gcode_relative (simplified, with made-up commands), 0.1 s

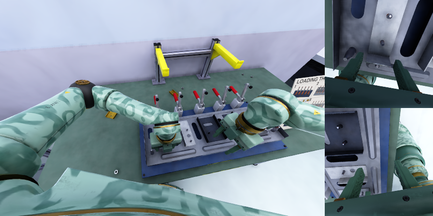R 323 -191 173, -11 17 -98, -86 -52 0, 62. L 291 29 105, 0 0 -100, 35 -94 0, 62. Base. Head 10 52. Camera 132 13 591, 61 11 -79, 17 -98 0

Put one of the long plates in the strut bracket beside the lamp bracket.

T2 G91 G1 X4.3 Y9.7 Z10.9 A0.2 B-0.3 C0.5 S61.6
